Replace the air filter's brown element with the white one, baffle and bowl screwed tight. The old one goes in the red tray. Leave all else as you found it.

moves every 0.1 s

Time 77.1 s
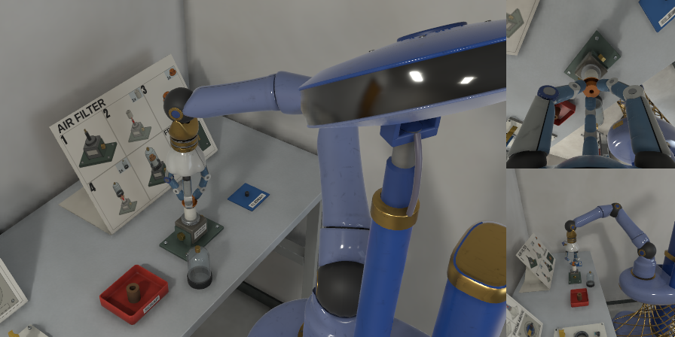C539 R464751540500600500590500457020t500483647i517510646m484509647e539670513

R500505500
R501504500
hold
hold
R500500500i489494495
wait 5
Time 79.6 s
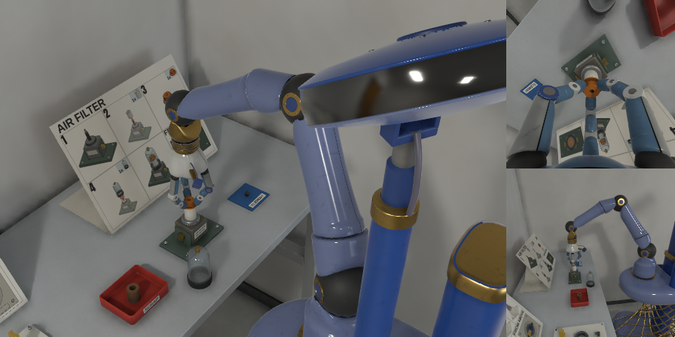C539 R465752541500600501405500531020t500484646i517510647m485509646e524656494

R500501499499561499500
R500501499500561499500
R499501499500560499500
R499501499500561499500
R499501499499561499500
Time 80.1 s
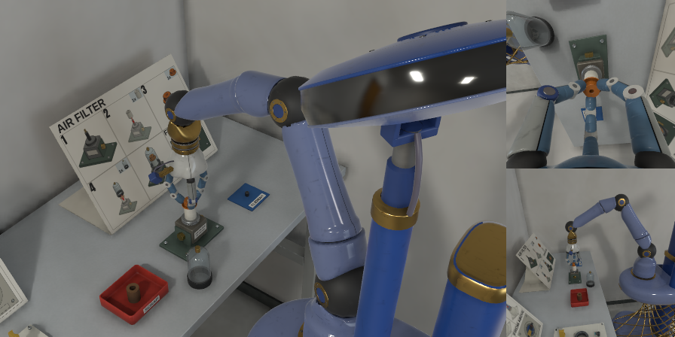C539 R465751540500600501486499599020t500484646i517510646m485509646e519655489

R499501500499561499500
R500501500500560499500e493500495
R500501500500561499500
R500501500500561499500
R500501500500561499500m511493495
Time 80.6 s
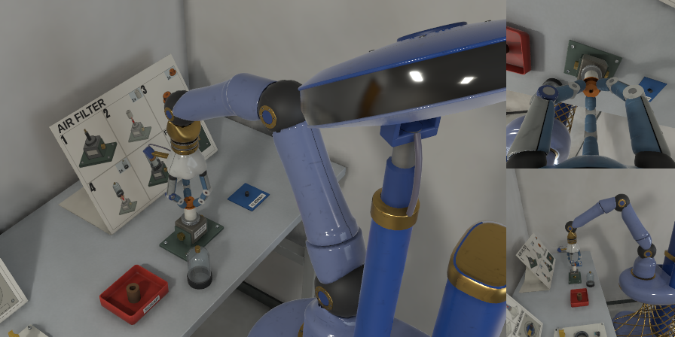C539 R465751540500600500583500556020t500483647i517509646m485509646e514654485

R500501501500561499500
R500501501499561499500
R500501501499560499500
R501501501500558499500
R501501501500555499500
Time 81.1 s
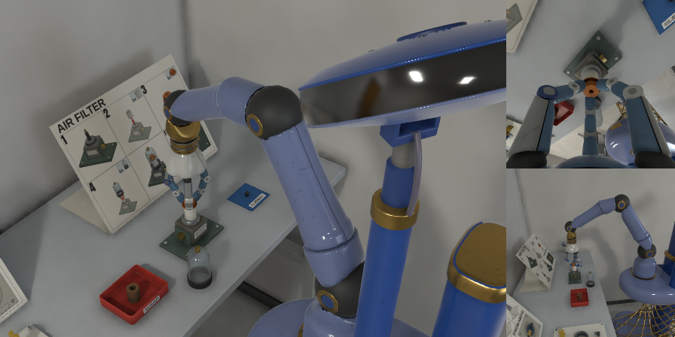C539 R465751541500600500587500451020t500483647i517509646m484508647e509655482

R501501501500537499500
R501501500500515499500
hold
hold
Rt500509496i491496496m510494495
R502501500500498500500t500504499i496498499m504498499
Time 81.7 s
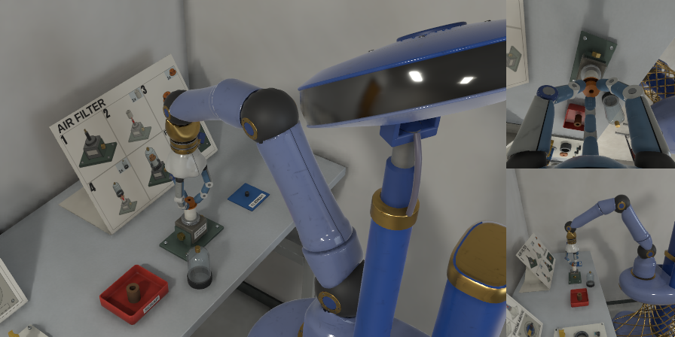C539 R465751541500600500566500425020t500483647i517509646m484508647e508655481

R502501500500497500500t500499500i501500500m499500500
R502501500500492500500t500499500i501501500m499501500
R501501500500472500500t500499499i502501500m499502500
R501501500500451501500t500498499i502501500m499503500
R501501500500441501500t500495499i504502500m496505500
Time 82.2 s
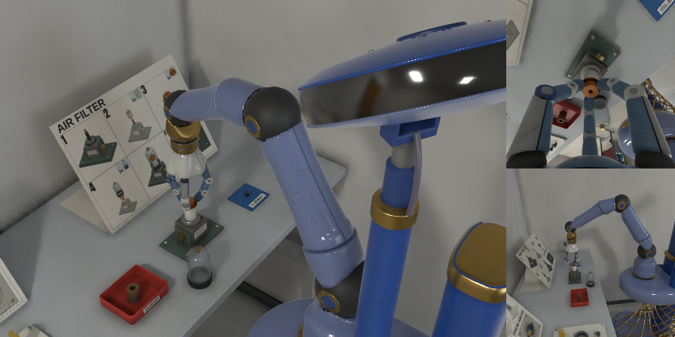C539 R465751541500600500590500456024t500480647i518510646m482507646e509655482

R501501500500439501500t500494500m495506500
R500500500500438501500t500496500i502502500m496503500
R500500500500439501500t500499500m499501500
R500500500500440501500
R500500500500440501500
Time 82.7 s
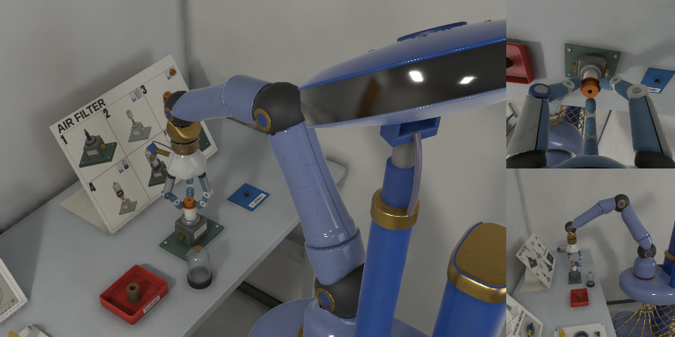C539 R465752541500600500580500560033t500475646i521512646m478512646e513654485

R500500500500439501500
R500500500500439501500
R500500500499439501500
R500500500499440501500e510502511
R500500500500440501500
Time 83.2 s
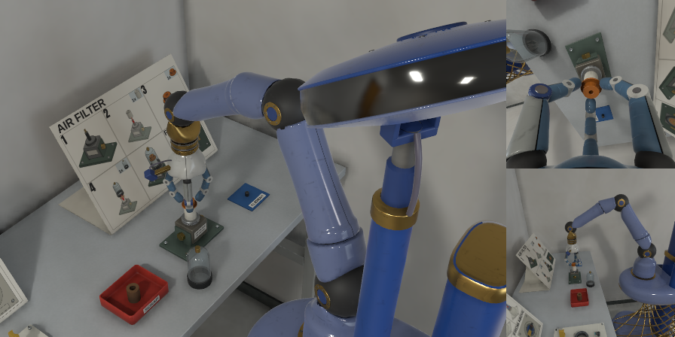C539 R465752540500600500481500598033t500475646i521512646m479512646e517655489

R500499500500439501500
R500499500500439501500
R500500500500440501500
R500500500500441501500
R500500500500440500500
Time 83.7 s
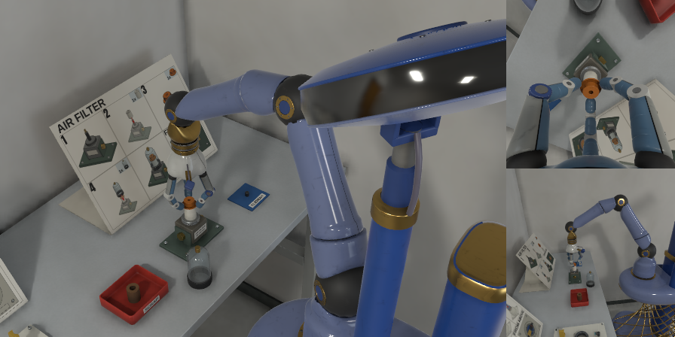C539 R465752540500600500404500527033t500475646i521512646m479512646e522656493

R500500500500440500500e511505513
R500500500500440501500
R500500501499440501500
R500500500500439501500
R500500500500439501500
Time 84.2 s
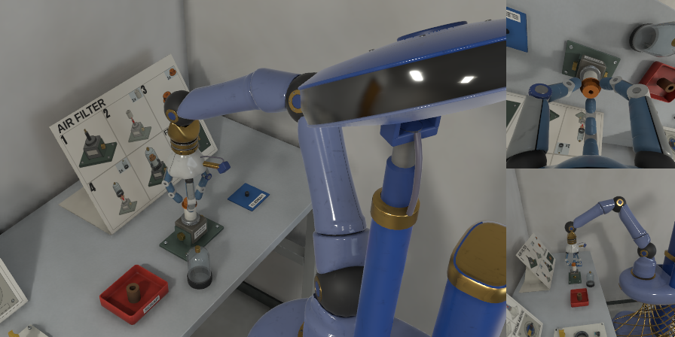C539 R465752541500600500433500426033t500475646i521512646m479512646e528659499

R500500500500440501500
R500500500500440501500
R500500500500440501500
R500499500500440501500
R500500500500440501500e512513515
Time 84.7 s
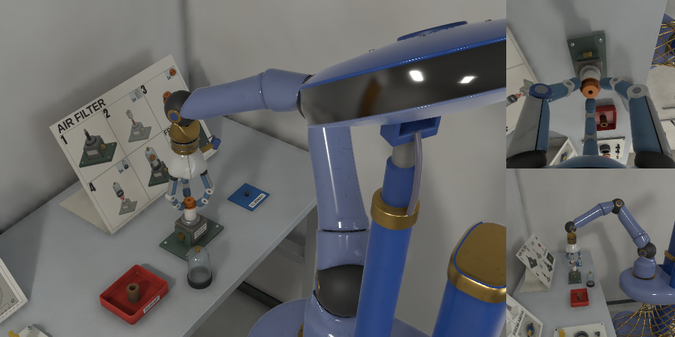C539 R465752540500600500537500407033t500475646i521512646m479512646e533663506

R500500500500440501500
R501500500500444501500t500502500i498499500m502499500
R501500500501465500500t500508500i493496500m507496500e508510511
R500500500t500511500i490494500m510494500
R500500500500500500500t500503499i496497498m504498498e503505505
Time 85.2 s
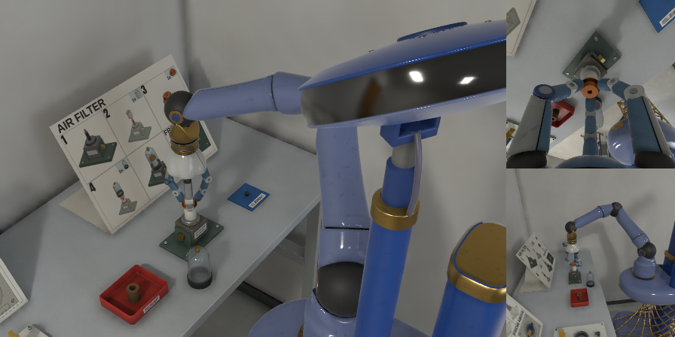C539 R465752540500600501591500458023t500481647i516510647m483510647e538669512

R500500500499508500500t500505497i492495495m508495495e503504504
R500500500500528500500t500510494i486492491m514491491
R500500500500548500500t500511494i485492491m515491491
R500500500500558499500
R500500500500560499500
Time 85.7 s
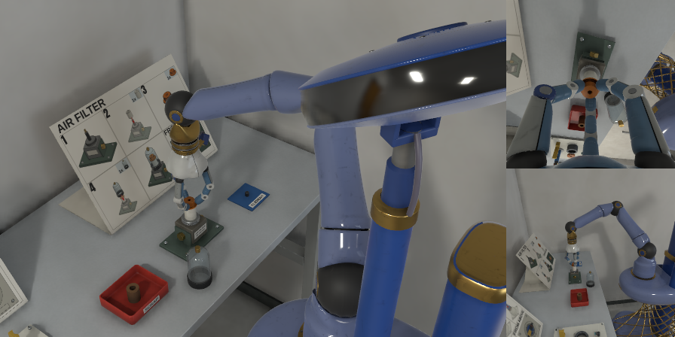C539 R465753540500600500551500414022t500481645i516509646m483510646e536666509

R500500500500561499500i485492492
R500500500500561499500
R500500500500560499500
R500500500501560499500
R500500500501561499500
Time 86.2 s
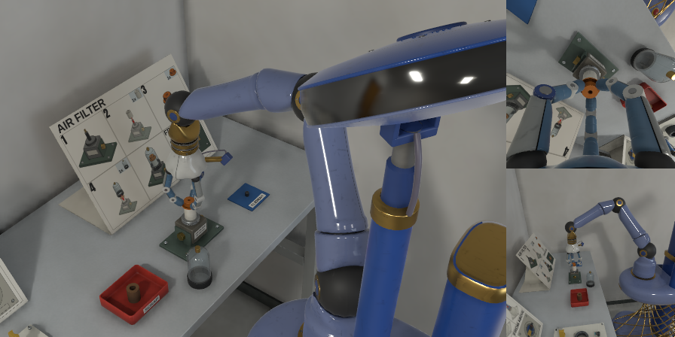C539 R465752540500600500455499411022t500481645i517508646m484510646e529660501

R500500500500561498500
R501500500500560498500
R501500500500560499500
R501500500500561499500e492497492
R501500500500560498500
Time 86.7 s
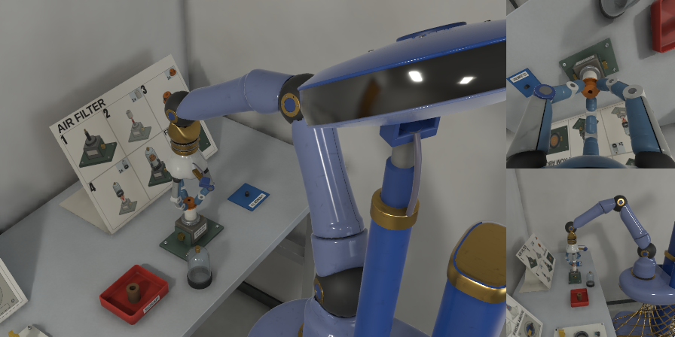C539 R465752541499600500401499512022t500481645i517509646m484511646e524657495

R501500500500560498500
R501500499500560499500
R501500499500561499500
R501500499499560499500
R500500499499560499500
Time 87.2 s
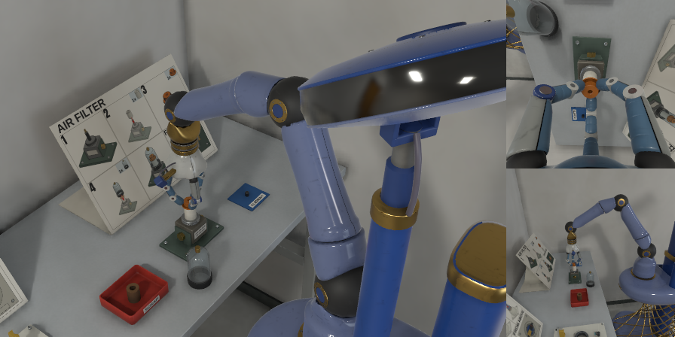C539 R465752541499600500466499594022t500481645i517509646m484511646e519655490

R500500499499560499500
R500500499500561498500
R500500499500560498500e493500495
R500500499500560499500
R500500499499560499500
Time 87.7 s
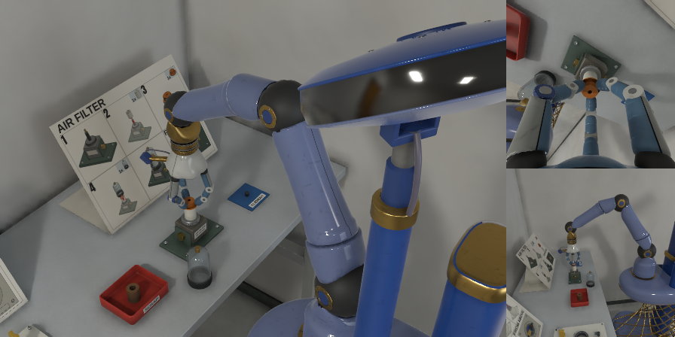C539 R465752541500600501569499572022t500481645i517508646m484510646e514655486

R500500499499561499500
R500500499500560499500
R500500499500560499500
R500500499500560499500
R500500499500560499500
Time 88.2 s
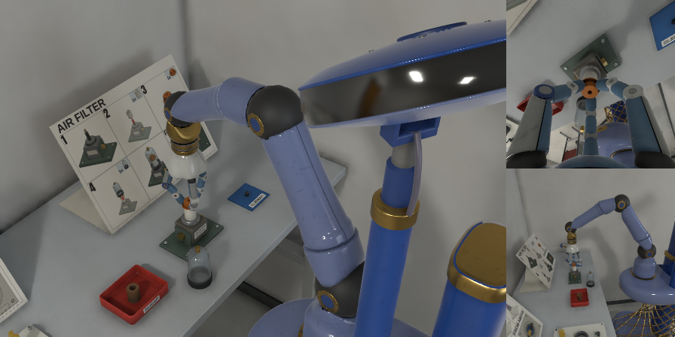C539 R465752541500600500595500470022t500481645i517509646m484510646e509655482

R499500500500556500500
R499500500500536500500
R499500500500513500500
hold
hold
R500500500t500509496i486493493m513491493
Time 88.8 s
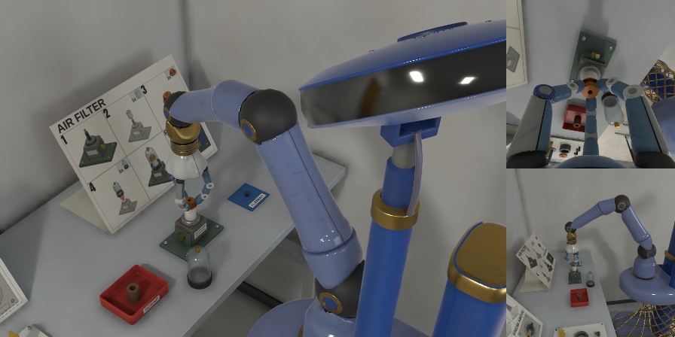C539 R465752541500600500566500425022t500481645i517509646m484511646e507655480

R501500500500498501500t500503499i493497497m506495497
R501500500500497501500t500497501i501502500m498500500
R500500500500492500500t500494502i504504501m495502501
R500500500500473500500i505504501m495503501
R500500500500452501500t500496501
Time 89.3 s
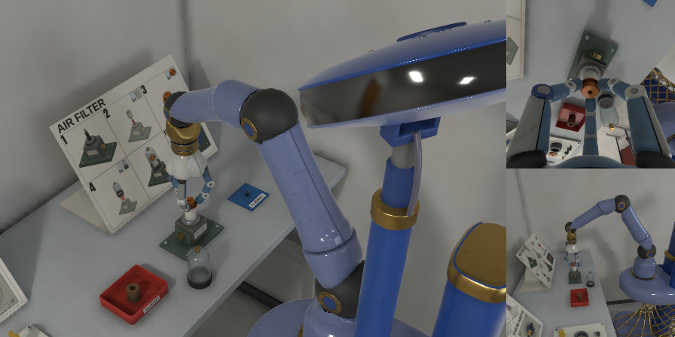C539 R465752540500600500579500439030t500476647i519511647m480511646e508655481

R501500500500441501500t500499500m498501500
R500500500500440501500
R499500500500440501500
R500499500499440501500
R500499500499439501500e511500510
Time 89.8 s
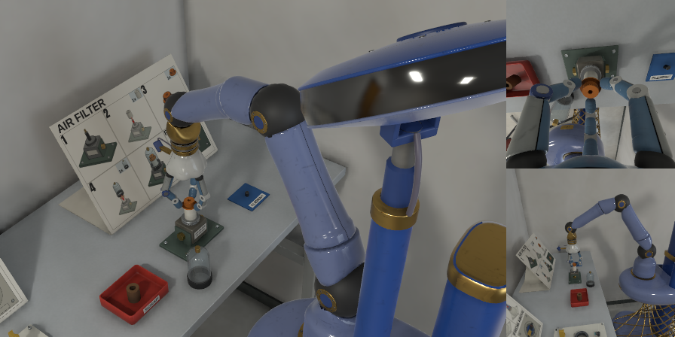C539 R465752540500600500591500541033t500475647i521513647m478512647e512655484

R500500500500439501500
R500500500500440501500
R500500499500440501500
R500500500499439501500
R500500500499440501500
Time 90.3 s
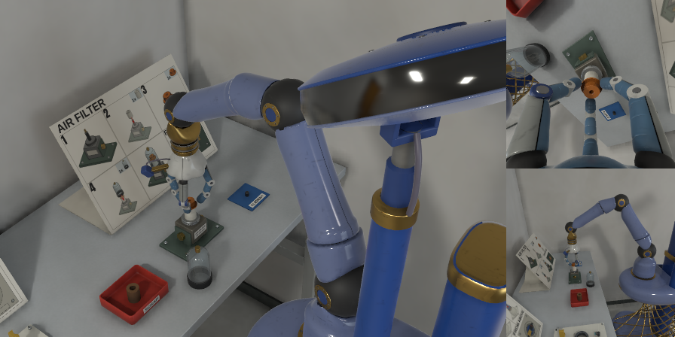C539 R465752540500600500503500600033t500475647i521513647m478512647e517655488

R500500501500440501500
R500500500500440501500
R500500500500440501500
R500500500500440501500e511503511
R500500500500439501500
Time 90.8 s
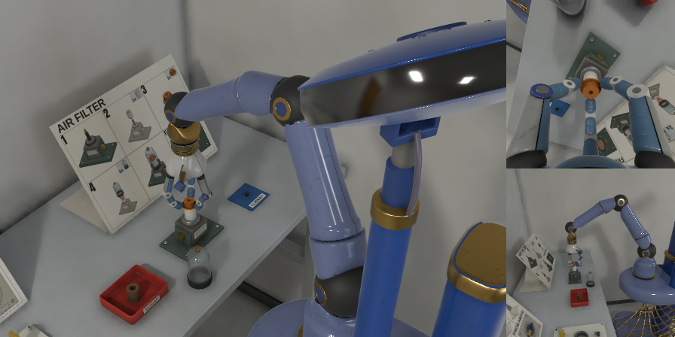C539 R465752540500600500412500547033t500475647i521513647m478512647e521656492

R500500500500440501500
R500499500500440500500
R500500500500440500500
R500500500500440501500
R500500500500439501500
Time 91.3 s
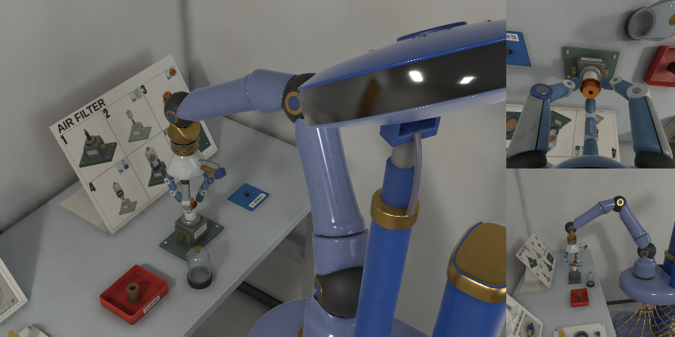C539 R465753540500600500418500442033t500475647i521513647m478512647e526658498

R500500500500440501500e512508515
R500500500500441501500
R501500500500440501500
R500499500500440500500
R500499501500440501500
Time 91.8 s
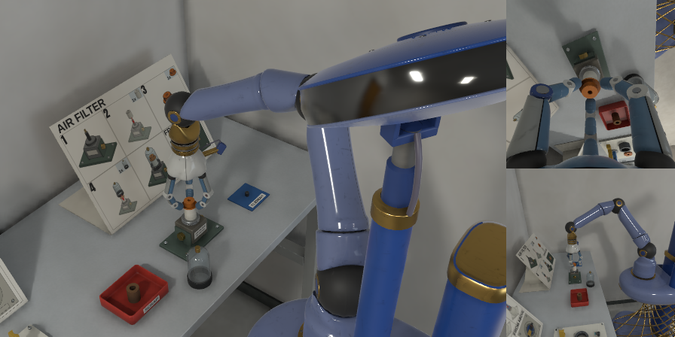C539 R465753540500600500515500401034t500475647i521513647m478512647e532662505

R500500500500440501500
R500500500500439501500
R500500500500444501500t500504500i497498500m502499500e512517518
R500500500500465500500t500509500i492495500m507496500
Rt500507500i494497500m506497500
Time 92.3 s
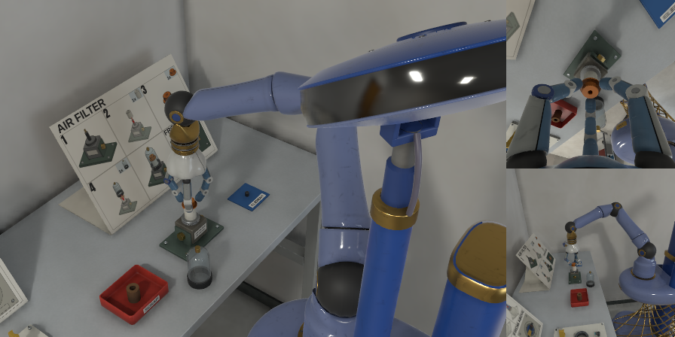C539 R465753541500600500590500456028t500479647i519511647m480511647e538669512

R500500499500501500500t500505498i494496497m506497498
R500500500500508500500t500508496i490494494m510494495
R500501500500527500500t500513493i484491490m515491491
R500500500500548500500e494490490
R500500499500559499500
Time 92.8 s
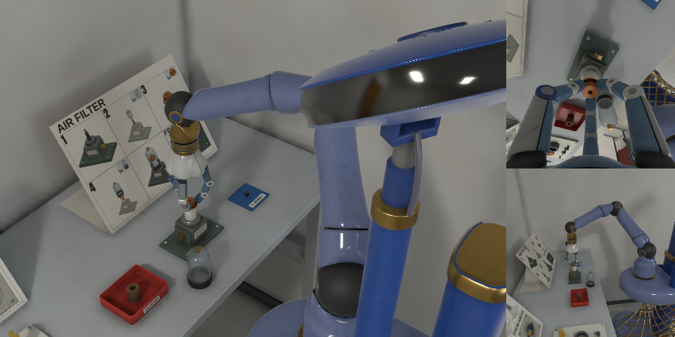C539 R465753540500600500568500427022t500482646i517509646m483510646e536666510

R500500500500560499500
R500500500500560499500i484492491
R500501500500560499500
R500501500500561499500
R500501500500561499500e490493488
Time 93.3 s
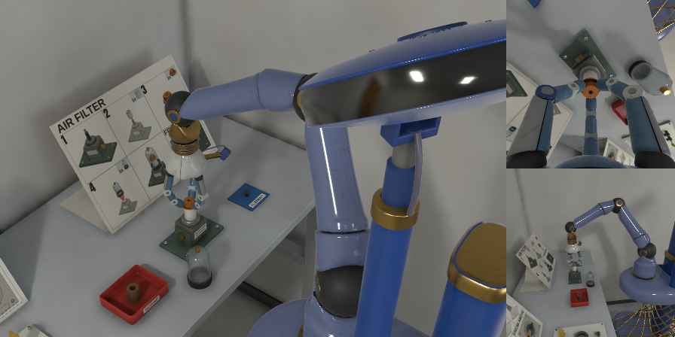C539 R465753540500600500465500406022t500482646i517509646m483511646e530660502

R500501500500560499500
R500501500500560498500
R500501500500560498500
R500501500500560498500
R500501500500560499500
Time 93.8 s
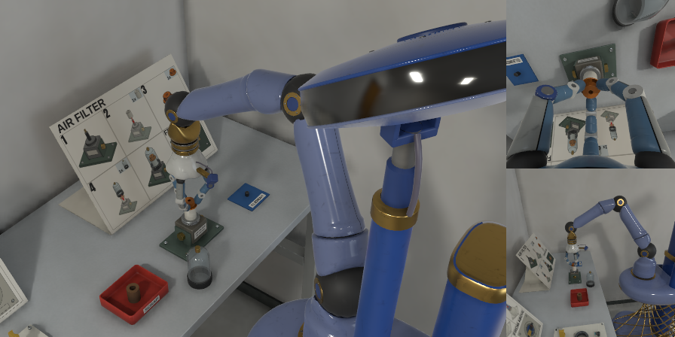C539 R465752541500600500401500490022t500482646i517509646m483511646e524657496

R500501500500560499500e492497493
R501501500500560498500
R501501500499560498500
R501501500500560499500
R501502500500560499500
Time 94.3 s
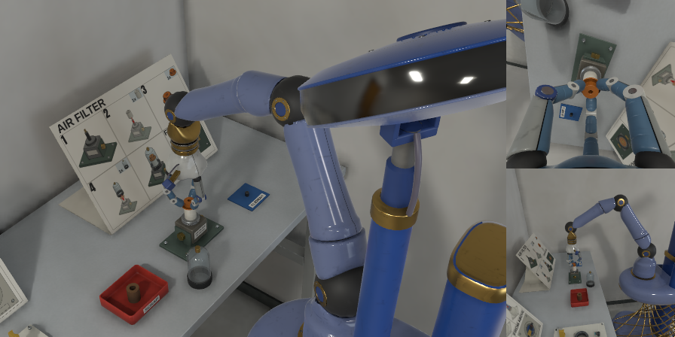C539 R465752541499600501446499584022t500482646i517509646m484511646e520655491

R501502500499560499500
R501502500499561498500
R501502500499561498500
R501502500500561499500e493500495
R501502499500560499500
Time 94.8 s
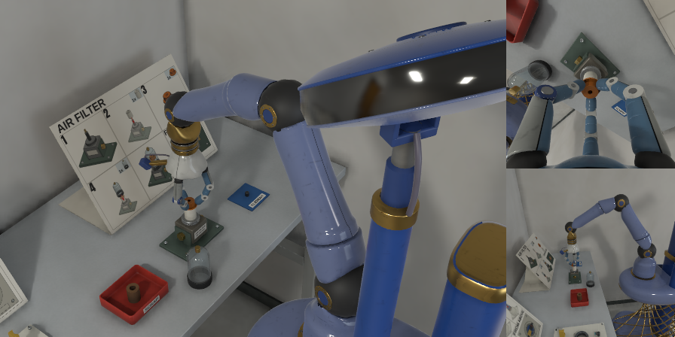C539 R465752541500600501551500586022t500482646i517509646m483511646e515655487

R501502499499560499500
R501502500499559499500
R501502500499560499500
R500502499499561499500
R500502499500559499500
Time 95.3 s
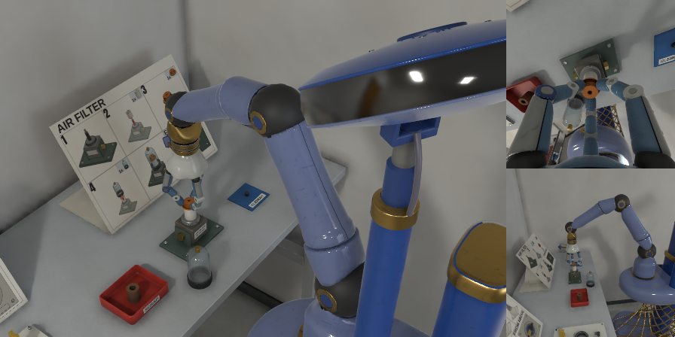C539 R465752541499600500600501493022t500482646i517509646m483510646e510655483

R500502499500552499500
R500502500499543499500
R500502500499533499500
R500502500500524499500
R501502500500513500500
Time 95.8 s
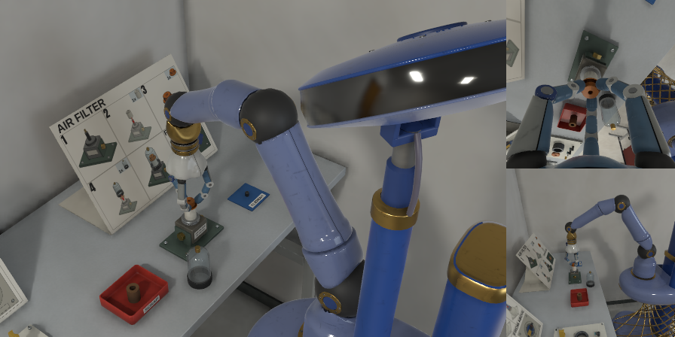C539 R465752541500600500569500428022t500482646i518508646m484512646e507655480

hold
hold
R500500500
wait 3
R500501500t500511495
R501502500500499500500t500508496i487495494m510491494
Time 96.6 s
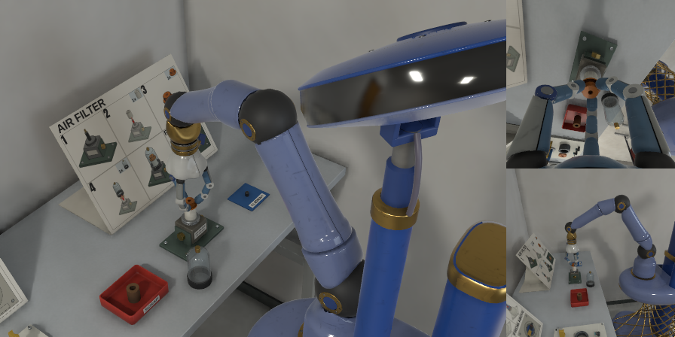C539 R465752541500600500567500426022t500482646i518507646m484512646e507655480

Rt500500499i495500498m502496498
R500501500500497500500t500496500i501503500m497499500
R500496500500489500500t500489501i507507501m491503501
R500490500500478500500t500482501i514511501m484507501
R501484498500463501500t500480501i517511501m482509501
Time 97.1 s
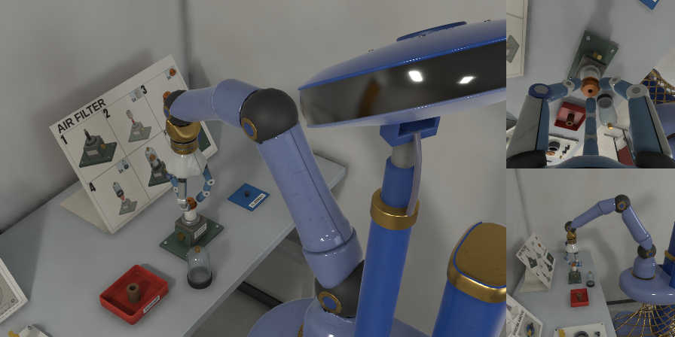C539 R465751541500600500579500438038t500472647i523513647m477513647e508655480

R501482495500451501500t500487500i513508500m487507500
R503483488500446501500
R504485479499444501500m498502500
R505488472499444500500i501500500
R506491469500444500500
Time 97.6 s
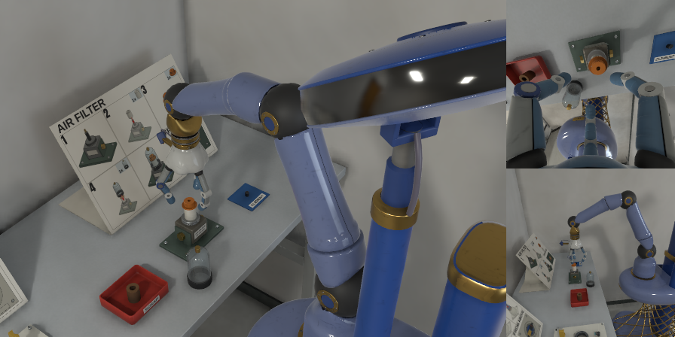C539 R466742532500600500595500530066t500459647i536521647m464521647e516649476

R506495466500445501500
R507498466499445501500
R507502467499445500500
R506505471499445500500
R505506474499444500500
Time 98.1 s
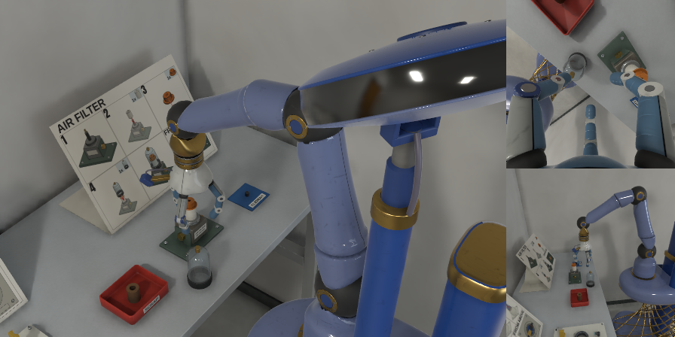C539 R469742515500600501524499597066t500459647i536520647m464521647e525645466

R504508478499444500500
R504510484499445500500
R503511489499447500500
R501510493499460500500
R500508497499476500500
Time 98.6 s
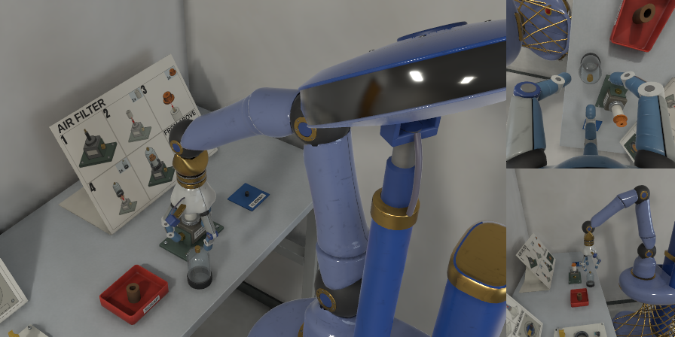C539 R471747507500600500436500577066t500459647i536520647m464521647e526644464

R500504499500489500500
hold
hold
hold
R500510500
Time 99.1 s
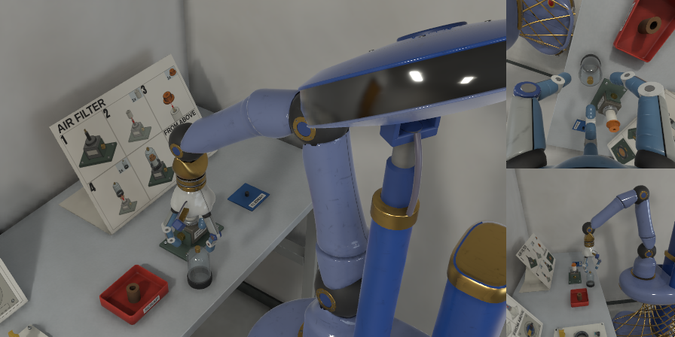C539 R470748507500600500429500571066t500459647i536520647m464521647e526644465

R501520500
R501530500
R500536500
R500536500
R500530500
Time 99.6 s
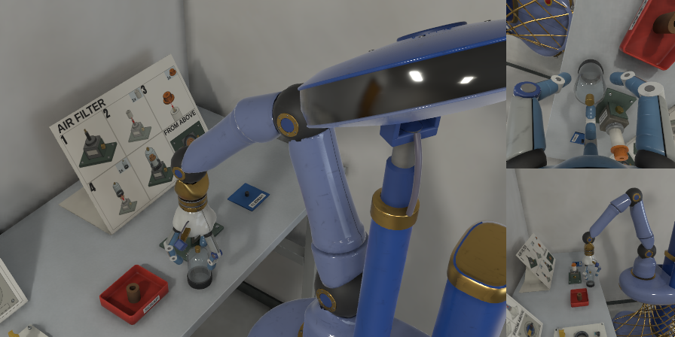C539 R470764507501600500429500571066t500459647i536520647m464521647e520647472

R501522500
R500515500
R500508499
hold
R501500500
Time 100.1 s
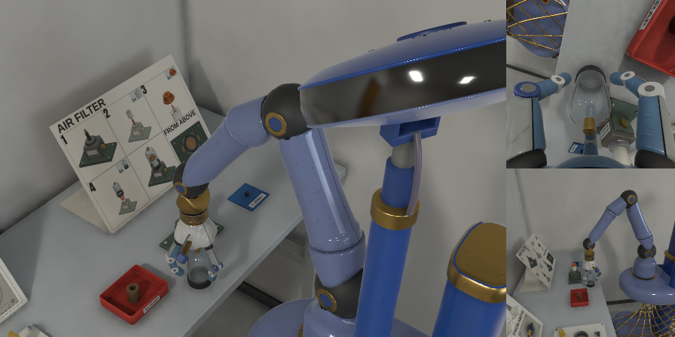C539 R471772506500600500429500571066t500459647i536520647m464521647e516649475

Rt500503500i497499500m503498500
Rt500508500i492496500m508495500
Rt500512500i489494500m511494500
Rt500512500i489494500m511494500
Rt500509500
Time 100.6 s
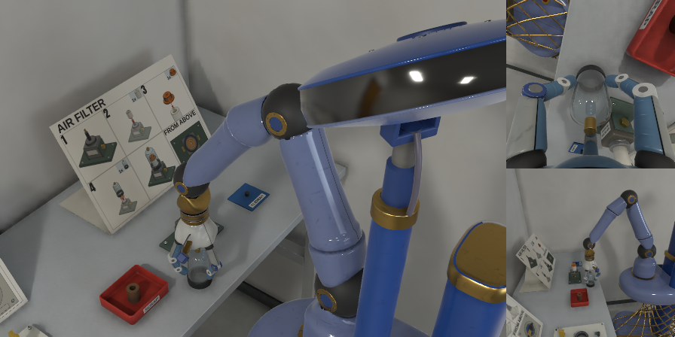C539 R471771507500600500429500571047t500468647i528516647m473516647e516649475

Rt500505498i493495497m507496497
Rt500511495i485491493m515491493
Rt500515493i479487489m520488489
Ri480488490
Rm519490491
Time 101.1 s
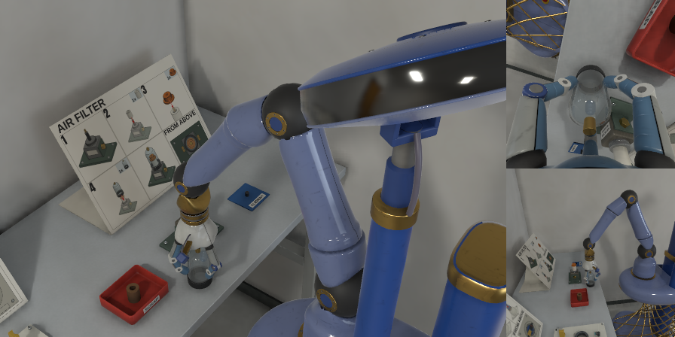C539 R471771507500600500429500571044t500469646i527515646m475514646e516649475

Ri481489491m518490492
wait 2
R500489500499488500500
R499477501499475501500
R499464502500460501500
R499455504500449501500
